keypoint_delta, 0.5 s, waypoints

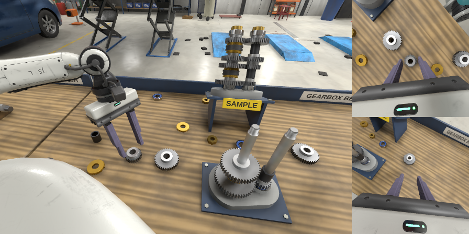R 471 309 202, -14 83 54, 97 0 25, 47. L -136 402 338, 18 97 -16, -67 0 -74, 54. Base. Head 40 40. Camera 455, 0 64 76, 100 0 0

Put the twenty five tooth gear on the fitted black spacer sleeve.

R500500500500500500500500500 L500522501 B500500500
